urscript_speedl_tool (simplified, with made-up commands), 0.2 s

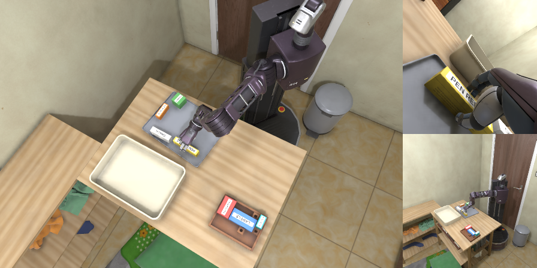R -165 1315 480, -32 94 -12, -52 -28 -81, 36, tips 13 15 104, 20 64 105, 5 64 105, -8 33 55, -18 33 50. Base. Camera 2148, -6 92 38, 100 7 0

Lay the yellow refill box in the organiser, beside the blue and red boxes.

speedl(in_tool([0.000, 0.000, 0.000, 0.00, 0.00, 0.00]), a=5)
rq_move(165)
set_thumb([0.000, 0.000, 0.000])
set_index([0.000, -0.006, 0.005])
set_middle([0.000, 0.000, 0.000])
set_ring([0.000, 0.000, 0.000])
set_little([0.000, 0.000, 0.000])
set_base([0.000, 0.000, 0.00])
